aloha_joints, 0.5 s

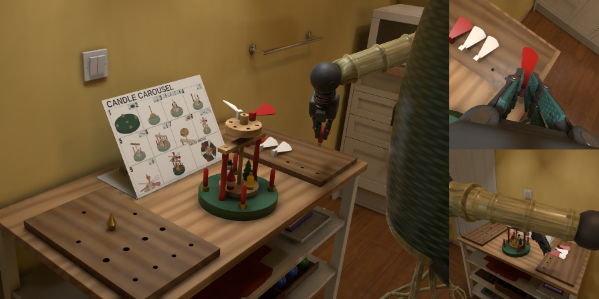R joints 124 95 29 131 46 90 -50, 441 -590 171, 4 -49 -87, -100 -8 0, 13. Torso joints 827. Base. Camera 143 893 752, 36 -84 -41, -91 -41 6
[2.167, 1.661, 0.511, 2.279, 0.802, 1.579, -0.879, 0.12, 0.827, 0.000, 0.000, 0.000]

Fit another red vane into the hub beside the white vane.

[2.193, 1.735, 0.686, 2.399, 0.795, 1.611, -1.295, 0.00, 0.827, 0.000, 0.000, 0.000]
